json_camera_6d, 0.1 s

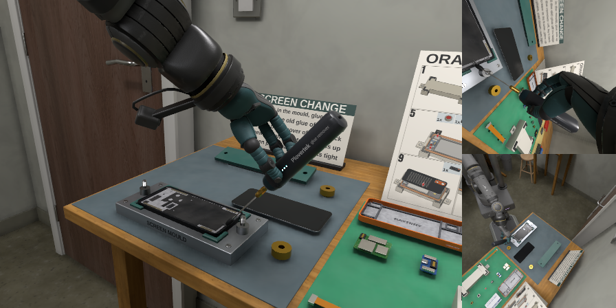R 62 17 401, 47 88 -3, 56 -28 78, 21, tips 12 22 104, 20 55 106, 6 55 106. Base. Camera 286, 2 -94 -34
{"arm": {"position": [0.062, 0.017, 0.401], "rotation": [-0.679, 0.388, 0.624, 0.561, -0.275, 0.781], "gripper": 0.021, "thumb": [0.012, 0.022, 0.104], "index": [0.020, 0.055, 0.106], "middle": [0.006, 0.055, 0.106]}, "base": [0.000, 0.000, 0.000]}

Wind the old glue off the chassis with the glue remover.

{"arm": {"position": [0.061, 0.003, 0.397], "rotation": [-0.678, 0.389, 0.624, 0.561, -0.276, 0.781], "gripper": 0.006, "thumb": [0.014, 0.039, 0.099], "index": [0.019, 0.048, 0.104], "middle": [0.005, 0.046, 0.102]}, "base": [0.000, 0.000, 0.000]}
